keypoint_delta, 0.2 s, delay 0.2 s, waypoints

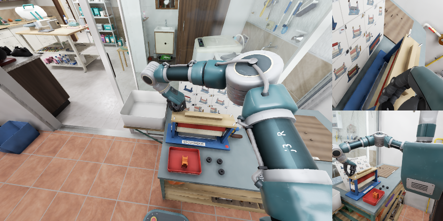R 48 425 425, -2 100 2, 99 2 -13, 16, tips 10 30 123, 24 58 124, 7 65 125, -10 43 56, -22 42 51. Base. Camera 623, 0 72 69, 100 0 0

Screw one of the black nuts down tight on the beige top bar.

R501501500518499503482499492t514522493i498494497m499485493r500498501l501499501 B500500499
